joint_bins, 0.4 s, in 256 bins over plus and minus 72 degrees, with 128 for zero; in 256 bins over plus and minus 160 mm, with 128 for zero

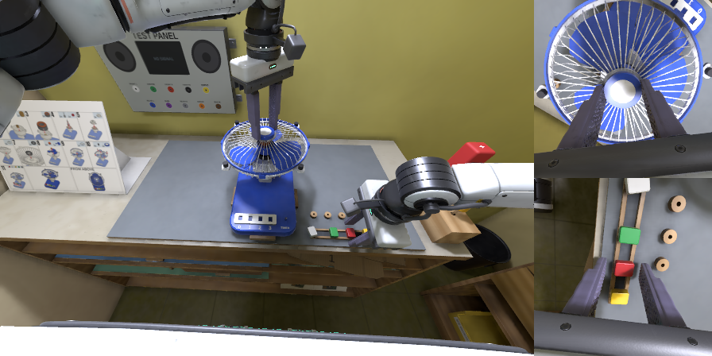R joints 101 57 -115 134 -106 73 -10, 356 -215 37, 16 0 -99, 99 0 16, 45. L joints 112 5 -104 59 -66 91 -83, 543 25 222, 2 0 -100, -71 70 -1, 49. Torso joints 353. Camera 147 3 489, 65 3 -76, 4 -100 0

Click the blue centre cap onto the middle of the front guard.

128 128 128 128 127 128 128 11 129 128 128 128 128 129 128 127 129
